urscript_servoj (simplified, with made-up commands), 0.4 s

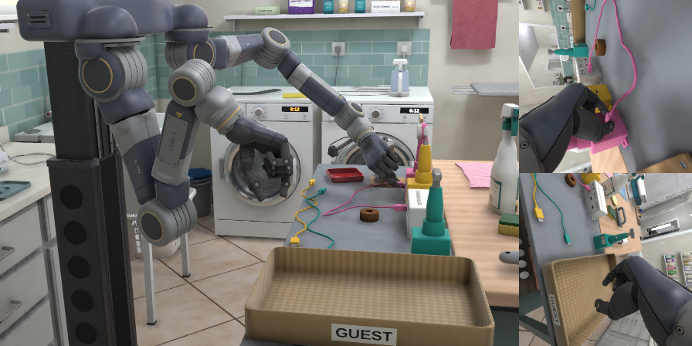R joints 6 22 17 134 19 -116 -58, 402 -268 193, 27 -33 -90, 77 64 0, 16, tips 15 25 124, 15 69 125, 6 43 74, -10 40 66, -22 39 60. L joints 58 86 -131 63 9 37 11, 599 346 43, 71 1 -70, -2 100 1, 2, tips 16 -35 124, 16 -60 125, 7 -45 63, -10 -43 56, -22 -42 51. Torso joints 636. Base. Camera 642 -1280 517, -24 93 -27, 97 24 -2
right: servoj([0.1095, 0.3769, 0.2924, 2.3337, 0.3242, -2.0171, -1.0193])
right: rq_move(214)
right: set_thumb([0.015, 0.025, 0.124])
right: set_index([0.015, 0.069, 0.125])
right: set_middle([0.006, 0.043, 0.074])
right: set_ring([-0.010, 0.040, 0.066])
right: set_little([-0.022, 0.039, 0.060])
left: servoj([1.0182, 1.5047, -2.2861, 1.0947, 0.1565, 0.6430, 0.1945])
left: rq_move(250)
left: set_thumb([0.016, -0.035, 0.124])
left: set_index([0.016, -0.060, 0.125])
left: set_middle([0.007, -0.045, 0.063])
left: set_ring([-0.010, -0.043, 0.056])
left: set_little([-0.022, -0.042, 0.051])
set_torso([0.636])
set_base([0.000, 0.000, 0.0000])

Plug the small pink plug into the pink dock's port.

right: servoj([0.1084, 0.3775, 0.2911, 2.3310, 0.3221, -2.0153, -1.0188])
right: rq_move(213)
right: set_thumb([0.015, 0.026, 0.124])
right: set_index([0.016, 0.068, 0.125])
right: set_middle([0.006, 0.043, 0.075])
right: set_ring([-0.010, 0.040, 0.065])
right: set_little([-0.021, 0.039, 0.060])
left: servoj([0.9950, 1.4969, -2.2853, 1.0508, 0.1560, 0.6611, 0.2052])
left: rq_move(255)
left: set_thumb([0.019, -0.054, 0.117])
left: set_index([0.019, -0.043, 0.119])
set_base([0.000, 0.000, -0.0001])
